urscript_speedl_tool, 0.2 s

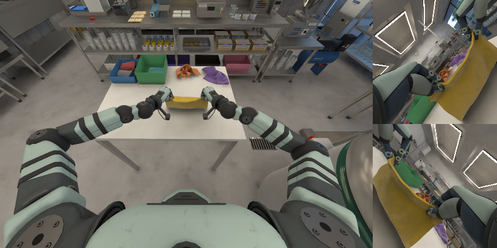R 85 466 485, -24 80 54, -31 -59 74, 0, tips 11 31 105, 14 43 106, 2 40 106, -10 38 103. L -81 466 483, 25 80 54, -33 59 -73, 0, tips 12 -29 106, 21 -41 105, 3 -42 106, -11 -39 103. Base. Head 0 56. Camera 1412, 0 83 56, 100 0 0

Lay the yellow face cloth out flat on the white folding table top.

speedl(in_tool([0.045, -0.154, 0.010, -0.01, 0.01, -0.03]), a=5) # right
rq_move(255) # right
set_thumb([0.000, 0.000, 0.000]) # right
set_index([0.000, 0.000, 0.000]) # right
set_middle([0.000, 0.000, 0.000]) # right
set_ring([0.000, 0.000, 0.000]) # right
speedl(in_tool([0.050, 0.154, 0.008, 0.00, 0.04, 0.05]), a=5) # left
rq_move(255) # left
set_thumb([0.000, 0.000, 0.000]) # left
set_index([0.000, 0.000, 0.000]) # left
set_middle([0.000, 0.000, 0.000]) # left
set_ring([0.000, 0.000, 0.000]) # left
set_base([0.000, 0.000, 0.00])
set_head([0.00, 0.00])
